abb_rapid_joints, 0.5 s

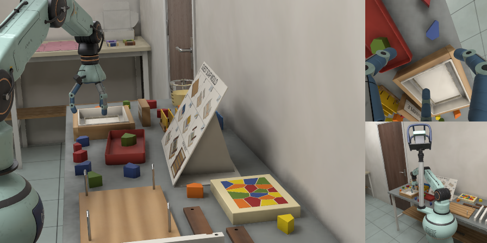R joints -65 57 55 -5 66 -50, 277 606 118, 0 0 -100, -46 89 0, 109, tips 0 -64 147, 53 31 147, -53 31 147. Torso joints 308. Base. Camera 134 -1356 586, 21 94 -26, 97 -23 -3
MoveAbsJ [-64.8,57.1,54.5,-5.2,66.4,-50.3], vmax, fine, tool0;
g_MoveTo 108.7;
Set_thumb [0.0,-64.4,146.8];
Set_index [53.1,30.6,146.8];
Set_middle [-53.2,30.7,146.7];
Set_torso [307.9];
Set_base [0.0,0.0,0.0];

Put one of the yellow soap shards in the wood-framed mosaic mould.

MoveAbsJ [-62.5,55.9,57.4,-5.2,64.5,-49.8], vmax, fine, tool0;
g_MoveTo 73.3;
Set_thumb [0.0,-50.5,146.8];
Set_index [34.6,19.6,146.8];
Set_middle [-34.4,19.7,146.7];
Set_base [-0.1,0.1,0.0];
